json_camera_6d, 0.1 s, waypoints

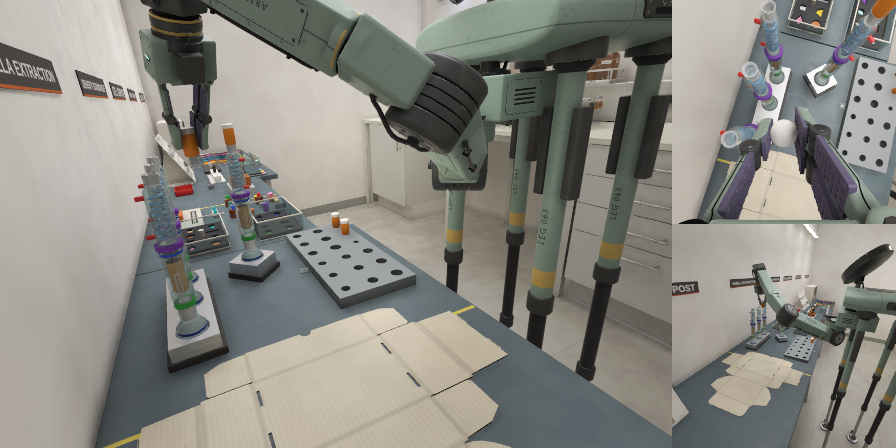R -238 -142 557, -19 75 64, 77 -30 57, 23. Base. Camera 1200, -8 -93 -36
{"arm": {"position": [-0.238, -0.142, 0.557], "rotation": [-0.613, -0.597, 0.517, 0.768, -0.297, 0.568], "gripper": 0.023}, "base": [0.000, 0.000, 0.000]}

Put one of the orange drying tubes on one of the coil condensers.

{"arm": {"position": [-0.281, -0.148, 0.505], "rotation": [-0.717, -0.552, 0.426, 0.654, -0.319, 0.686], "gripper": 0.020}, "base": [0.000, 0.000, 0.000]}
